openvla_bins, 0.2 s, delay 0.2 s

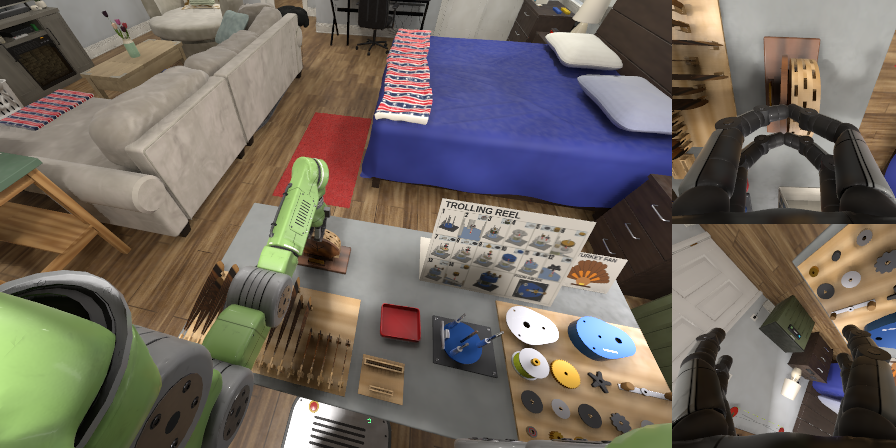R 773 406 378, 64 49 59, -50 -32 81, 126, tips 18 -74 147, 18 74 147, -18 74 147, -18 -74 147. L -65 33 826, 0 62 79, 21 -77 60, 0, tips 18 9 142, 18 -2 139, -18 -5 141, -18 6 141. Base. Head 12 52. Camera 825, 0 -61 -79

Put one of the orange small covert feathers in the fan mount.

128 128 128 128 128 128 255 128 128 128 128 128 128 128 128 128 128 128 128 129 136 116 129 138 140 46 128 128 128 128 128 128 128 128 128 128 128 128 128 128 128 128 128
